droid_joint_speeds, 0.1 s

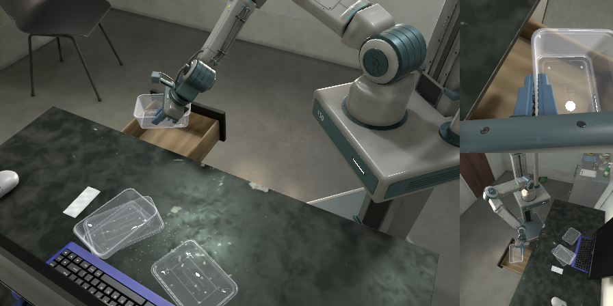R joints 71 72 57 112 -137 45 -99, 598 -280 789, 58 -30 -76, -26 -95 18, 4. Torso joints 516. Camera 642 641 1541, -20 -68 -71, -95 30 -1

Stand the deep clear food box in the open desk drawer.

[-0.05, 0.37, -0.13, -0.17, -0.36, 0.05, 0.09, 1.00, 0.006]
